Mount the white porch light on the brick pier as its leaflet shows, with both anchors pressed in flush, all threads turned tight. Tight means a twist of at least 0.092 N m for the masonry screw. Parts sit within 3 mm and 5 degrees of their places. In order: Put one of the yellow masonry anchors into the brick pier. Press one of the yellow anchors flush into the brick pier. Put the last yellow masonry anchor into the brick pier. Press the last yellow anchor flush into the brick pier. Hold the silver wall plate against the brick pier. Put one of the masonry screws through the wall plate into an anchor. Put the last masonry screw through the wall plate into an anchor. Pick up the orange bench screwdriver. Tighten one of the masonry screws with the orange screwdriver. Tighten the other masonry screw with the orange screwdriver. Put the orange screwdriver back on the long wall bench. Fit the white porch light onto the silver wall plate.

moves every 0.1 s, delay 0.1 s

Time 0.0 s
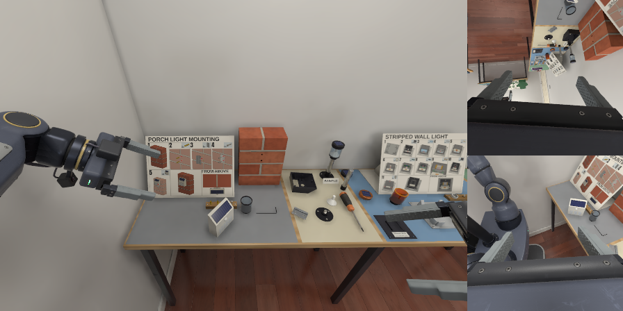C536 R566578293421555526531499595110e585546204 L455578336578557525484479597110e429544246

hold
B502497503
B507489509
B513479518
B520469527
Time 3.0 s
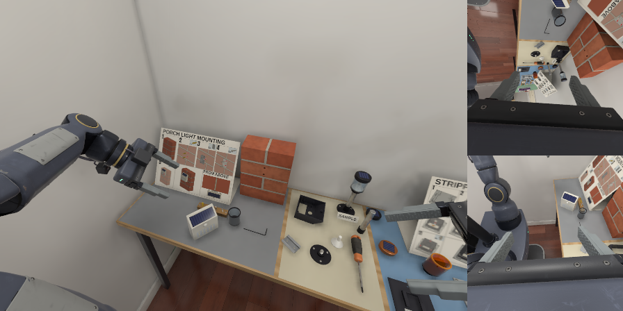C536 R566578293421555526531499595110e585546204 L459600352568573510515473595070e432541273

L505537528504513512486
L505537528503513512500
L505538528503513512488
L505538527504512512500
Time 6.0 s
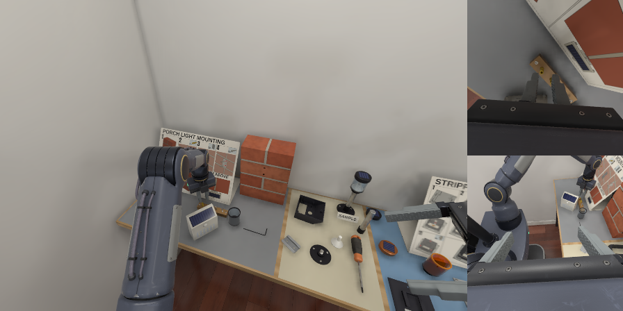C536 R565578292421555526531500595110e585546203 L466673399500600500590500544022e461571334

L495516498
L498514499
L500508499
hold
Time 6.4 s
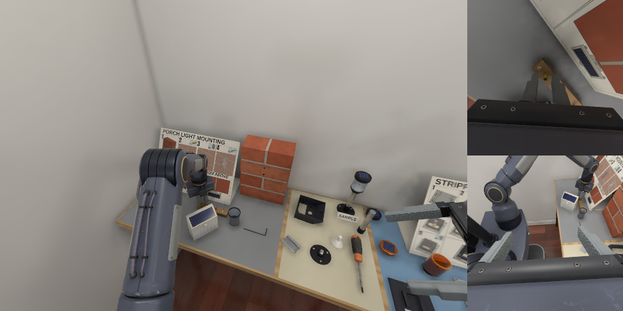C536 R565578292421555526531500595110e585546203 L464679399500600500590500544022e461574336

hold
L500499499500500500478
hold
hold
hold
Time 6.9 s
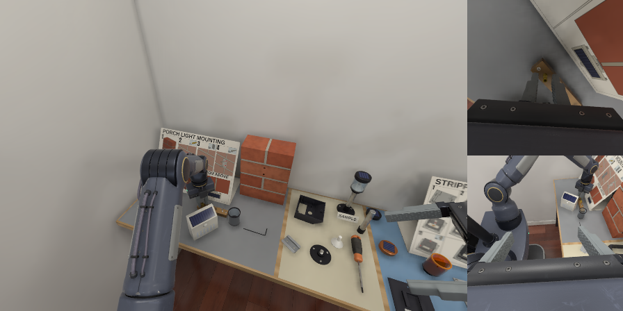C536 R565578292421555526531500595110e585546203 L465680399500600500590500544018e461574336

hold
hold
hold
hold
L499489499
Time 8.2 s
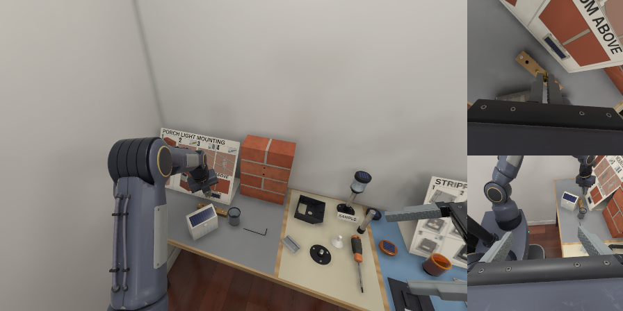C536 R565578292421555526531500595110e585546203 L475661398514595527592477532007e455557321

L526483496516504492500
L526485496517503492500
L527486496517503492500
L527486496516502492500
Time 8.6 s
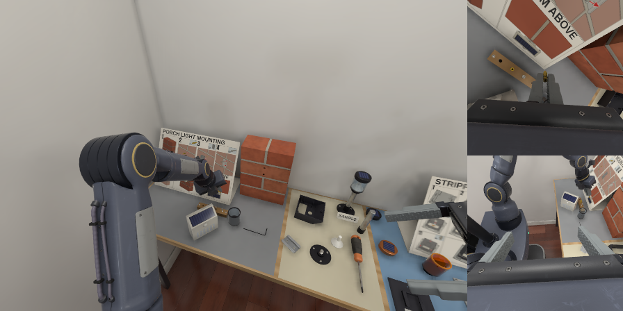C536 R565578292421555526531500595110e585546203 L487654397527583548590460519007e451552314

L527486496517501492500
L527487496517501492500
L527488496517501492500
L528488497517500492500
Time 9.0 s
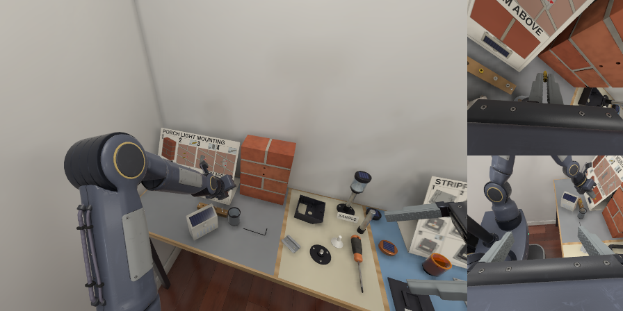C536 R565578292421555526531500595110e585546203 L499649395537565567584446506007e448552314

L527488498516498492500
L528487498517498492500
L527488499517497492500
L528488501517497492500
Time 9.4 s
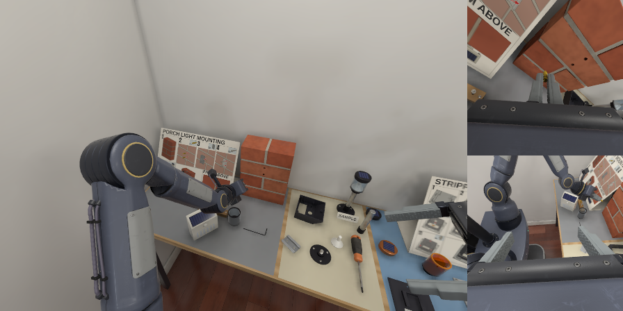C536 R565578292421555526531500595110e585546203 L511644395541542581577437494007e452556319

L527489502517496492500
L526489505517495492500
L525489507516494492500
L524488510516494492500
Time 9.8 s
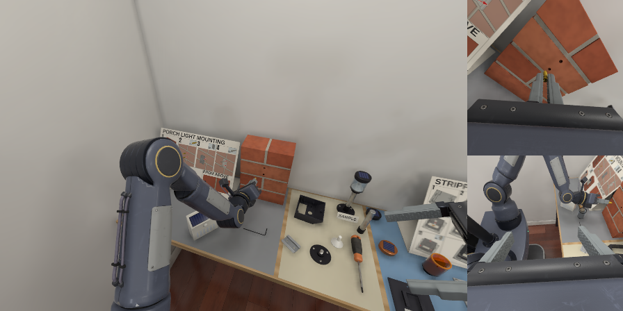C536 R565578292421555526531500595110e585546203 L523640397538516591571431483007e463563327

L521490511515494492500
L511494507509496495500
L503497502
hold
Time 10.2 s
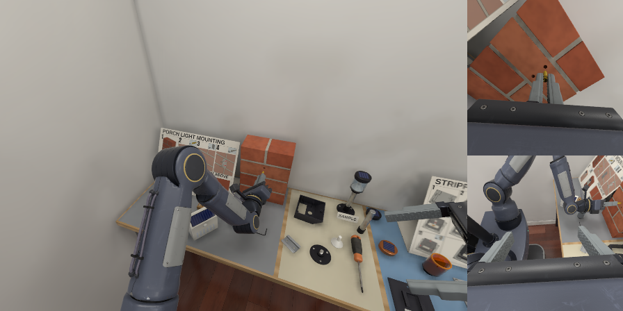C536 R565578292421555526531500595110e585546203 L529637401533500594567429477007e470570332

hold
L502500507
L504500514
L504500515501499501500
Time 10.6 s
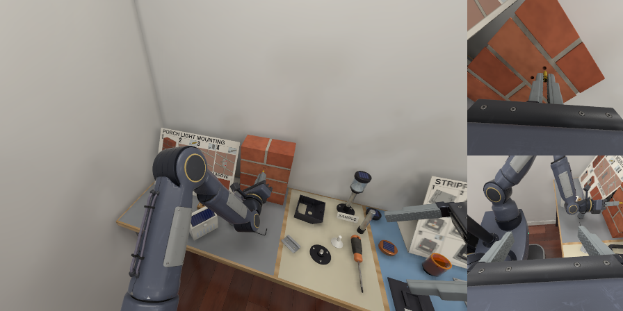C536 R565578292421555526531500595110e585546203 L530637404533500594567429477007e471571333

L503499513
L503499510500500500500
L502499509
L502499509
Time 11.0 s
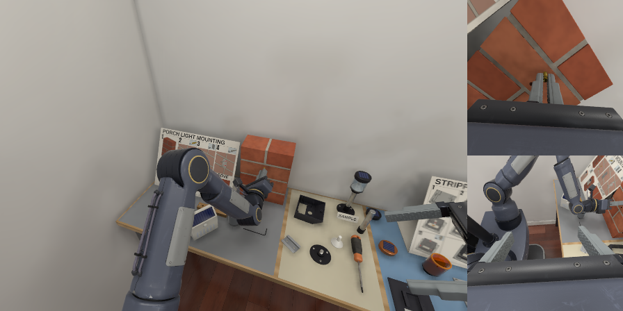C536 R565578292421555526531500595110e585546203 L532637409532500595567429477007e472573334

L502499509500500500510
L501499505500500500507
L500499501
hold
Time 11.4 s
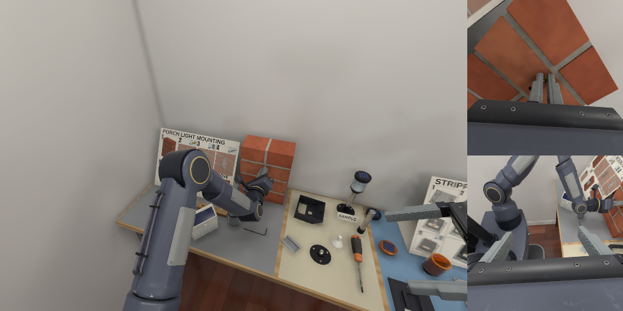C536 R565578292421555526531500595110e585546203 L532637412532500595567430477014e472574334

L499499498
L497499493
L495499488
L496499490
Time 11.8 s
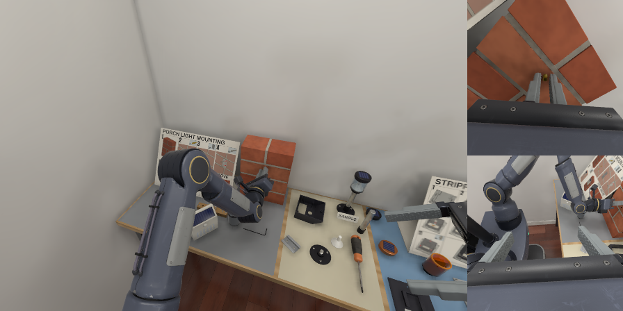C536 R565578292421555526531500595110e585546203 L531637409532500595567430477014e472573333

hold
hold
L500500500500500500486
hold
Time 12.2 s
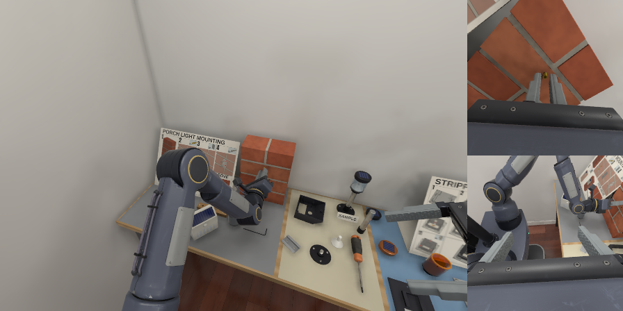C536 R565578292421555526531500595110e585546203 L531637408532500595567430477014e472573333

L499499499
hold
L499499500
L501499505
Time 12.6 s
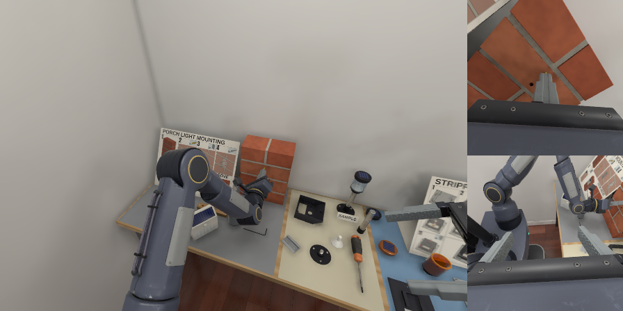C536 R565578292421555526531500595110e585546203 L531637408532500595567430477000e472572333

L503499510
L504499511
L503500509
L502499508
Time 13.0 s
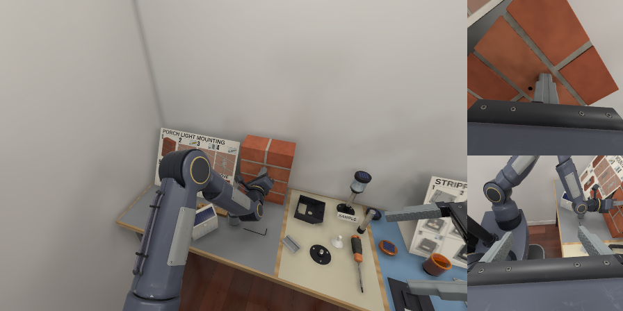C536 R565578292421555526531499595110e585546203 L533637412532500595567430477000e473574335

L503499510
hold
hold
L502499510
hold
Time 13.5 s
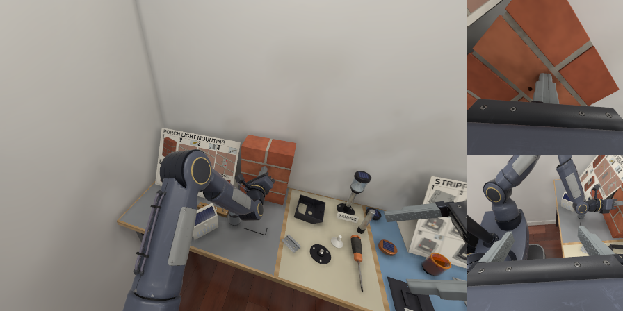C536 R566578293421555526531499595110e585546204 L533637413533500595567430477000e473574336

hold
L498499497
L493500484500500500500
L487502475497502503500
L483503476493503506510
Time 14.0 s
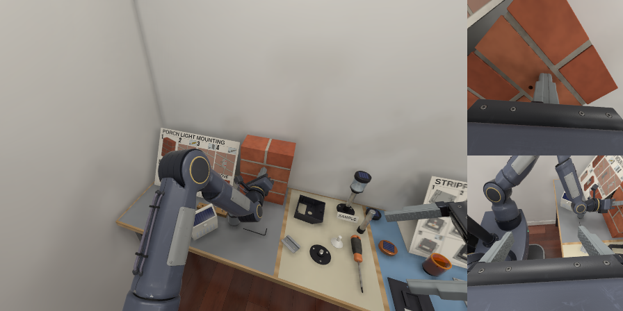C536 R565578292421555526531500595110e585546203 L531638408533501594567430477000e470571332

L481505481490505509507
L481508487489506510508
L479509490488506511500
L479509491487506511506
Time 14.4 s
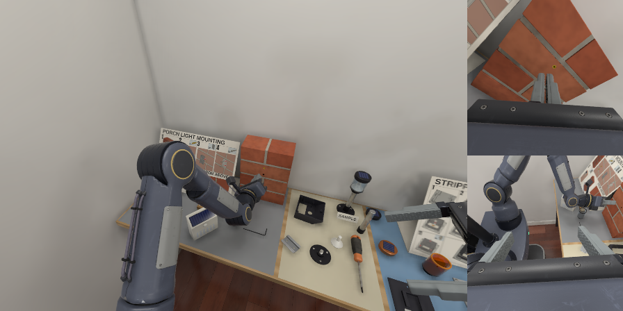C536 R565578292421555526531500595110e585546203 L523641401539520590575437482004e462562326

L478509492487507511500
L478509494487507511508
L477509496487506511500
L477509496488506511500
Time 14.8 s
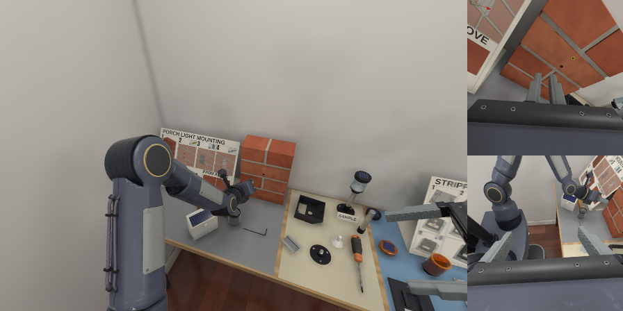C536 R565578292421555526531500595110e585546203 L514645398542543580583447485013e454556319

L476510497487506511500
L477510498487506511505
L476510498488507511500
L476511498488507511500
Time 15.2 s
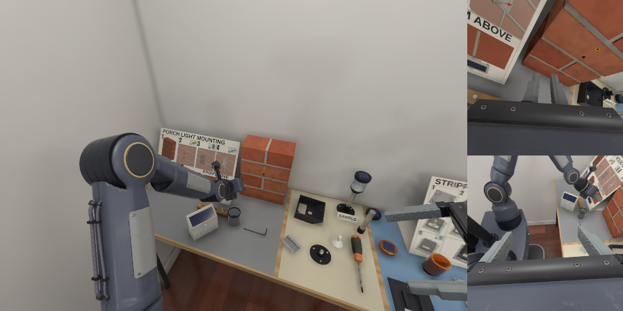C536 R565578292421555526531500595110e585546203 L504650398540564566590459486018e449554316

L476511499487506511500
L477511499487506511504
L477512498487506511500
L477512498487507512500
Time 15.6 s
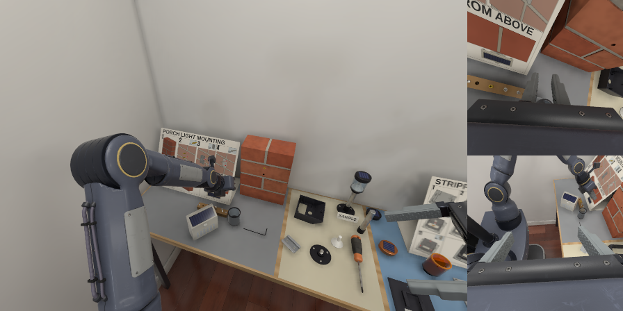C536 R565578292421555526531500595110e585546203 L494655397533581548594471484022e447555317

L478512499488507511500
L477513499488506511500
L478514499488506511500
L479515499488506511500
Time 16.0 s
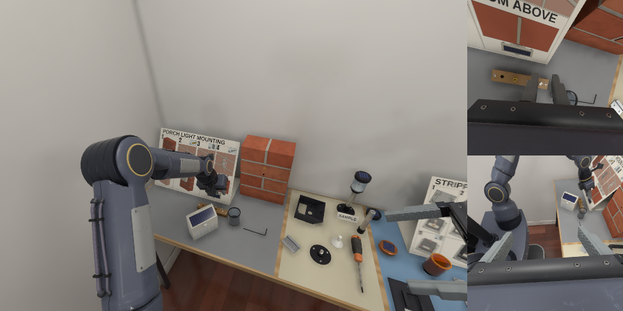C536 R565578292421555526531500595110e585546203 L484660397522593529596484478022e449559322

L480515499488506511500
L481516498487506512500
L482518498487506512500
L485517498489506510500
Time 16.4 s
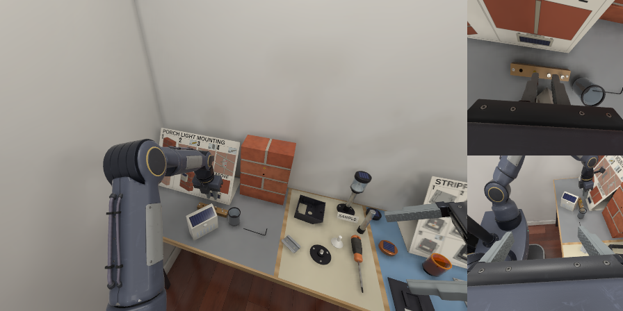C536 R565578292421555526531500595110e585546203 L475668397507599509596495471022e453567330

L490510498493504506500
hold
L500500499
hold
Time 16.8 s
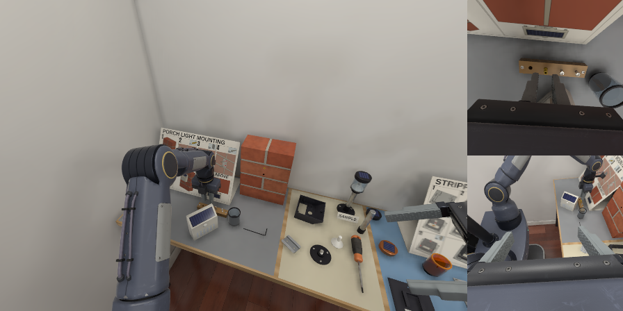C536 R565578292421555526531500595110e585546203 L472671396500600500594500467022e455570333

hold
hold
L500499500
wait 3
L500508499
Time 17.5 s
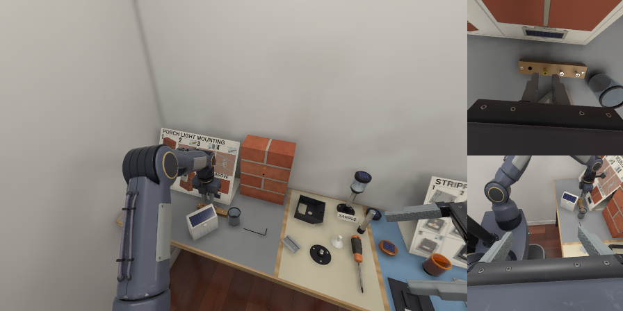C536 R565578292421555526531500595110e585546203 L472672396500600500594500467022e455570333

L500516498
L499517498
L499515499
L500508499
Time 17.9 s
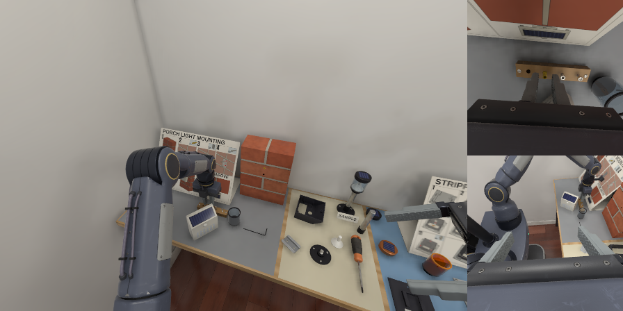C536 R565578292421555526531500595110e585546203 L472678396500600500594500467022e456574335

L500502499
hold
L499499499500499500478
hold
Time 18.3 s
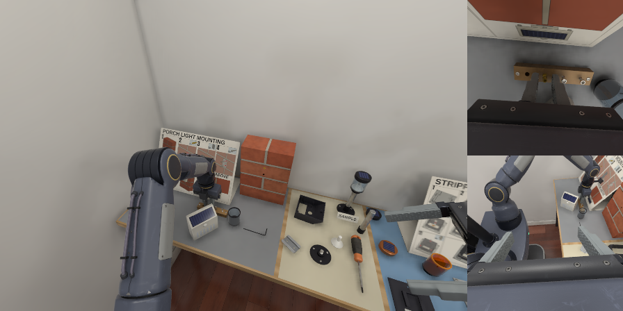C536 R565578292421555526531500595110e585546203 L472679396500600500595500467022e456574335

hold
hold
hold
hold
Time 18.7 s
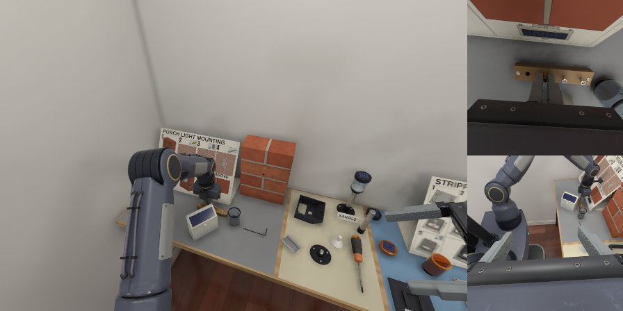C536 R565578292421555526531500595110e585546203 L472679396500600500595500468007e456574335

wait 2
L500490499
L501480499
L504476499503499498500
L507478500506498495500
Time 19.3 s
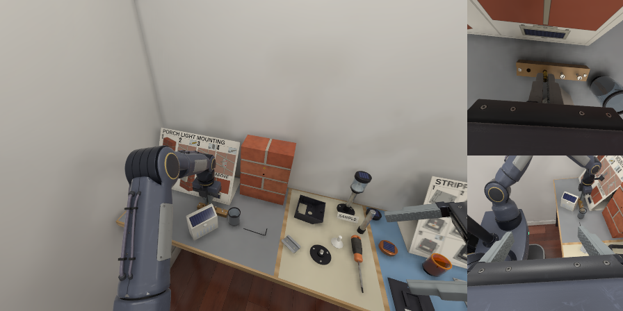C536 R565578292421555526531500595110e585546203 L473673396501600502595499468007e455570332

L512480499509496492500
L516483499511494490500
L518485499512493489500
L518486499512494489500
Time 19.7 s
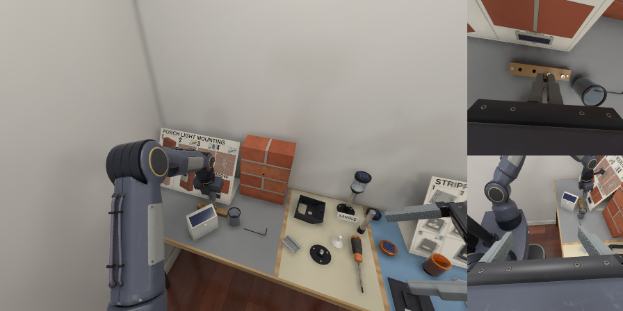C536 R565578292421555526531500595110e585546203 L479665396514597518596491475007e451562325

L520487498513494489500
L521488498513494488500
L522488497513493488500
L521489497513493489500
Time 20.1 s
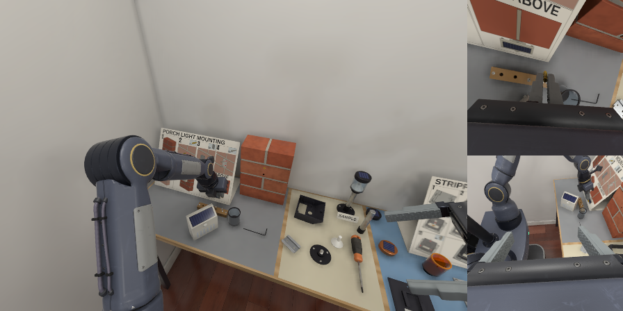C536 R565578292421555526531500595110e585546203 L488660396527588538596478482007e448557319

L522490497513494489500
L522491498513494488500
L522491498512494488500
L522491498513494489500
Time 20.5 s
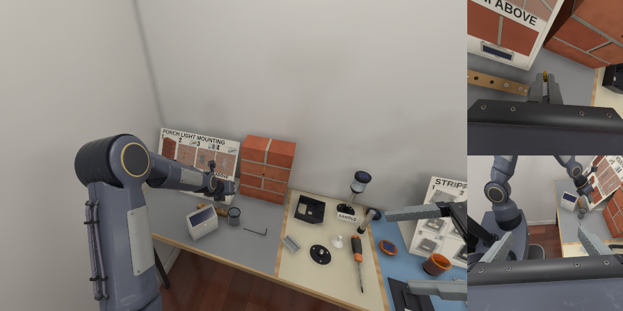C536 R565578292421555526531500595110e585546203 L498657395537574556593465486007e448555317

L523491498513494489500
L522492499513493488500
L521492500513493488500
L521492500513494489500
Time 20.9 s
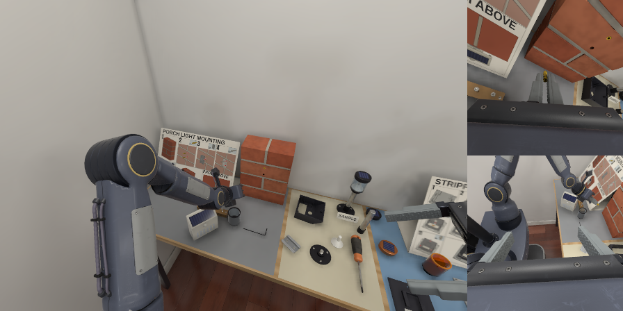C536 R565578292421555526531500595110e585546203 L508653395541554573587452487007e451557321

L521492500513494489500
L521492500513494489500
L521492502513493489500
L521492504513493488500
